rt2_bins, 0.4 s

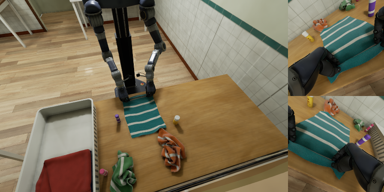R 563 -95 819, 1 17 -98, 100 0 1, 1, tips 15 34 125, 22 51 126, 4 50 126, -12 47 122, -27 49 109. L 558 80 818, 0 -17 -98, -100 0 0, 3, tips 16 -33 125, 22 -52 126, 4 -50 125, -12 -47 122, -28 -49 109. Base. Camera 1216 -117 1733, -58 15 -80, 26 97 -1

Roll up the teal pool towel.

0 128 128 129 128 128 128 255 131 152 117 127 116 122 128 125 125 128 128 128 128 128 128 128 128 128 128 128 128 255 130 107 118 127 139 122 129 134 125 128 128 128 128 128 128 128 128 128
